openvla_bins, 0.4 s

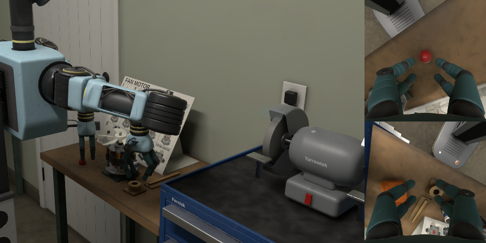R -135 162 1420, -4 95 32, -94 -14 31, 37, tips 19 -27 131, 19 27 131, -19 27 131, -19 -27 131. L -353 119 1678, -3 95 32, -23 -32 92, 38, tips 19 27 131, 19 -27 132, -19 -27 132, -19 27 131. Base. Camera 705, 3 -95 -32

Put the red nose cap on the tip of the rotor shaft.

128 128 128 128 128 128 86 128 128 128 128 128 128 128 128 128 128 128 128 128 139 132 127 126 127 87 128 128 128 128 128 128 128 128 128 128 128 128 128 128 128
